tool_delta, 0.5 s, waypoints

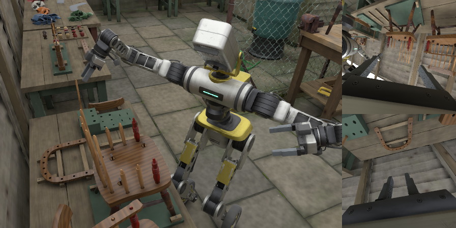R -370 601 1106, -56 79 -23, 39 0 -92, 32. L 370 615 714, -92 34 20, -21 0 -98, 110. Base. Camera 1089, 2 58 81, 100 -3 0

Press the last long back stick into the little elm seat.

R542334558500498500501 L500500500500500500500
